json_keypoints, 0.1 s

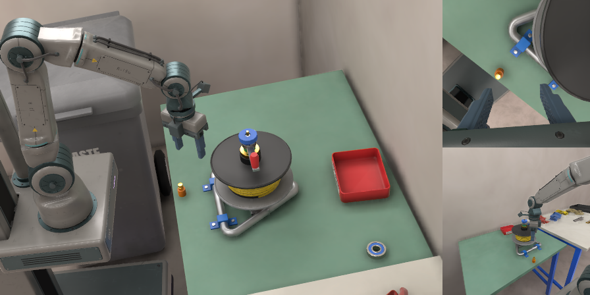R 426 10 177, 1 0 -100, 80 -60 0, 62. Camera 591 -1305 1379, -5 73 -68, 99 -5 -12
{"arm": {"points": [425.7, 9.7, 296.9, 393.8, 34.6, 176.8, 459.0, -14.6, 177.0]}}

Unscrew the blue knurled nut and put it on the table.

{"arm": {"points": [464.2, 2.5, 336.8, 438.9, 35.1, 217.0, 488.0, -30.2, 216.7]}}
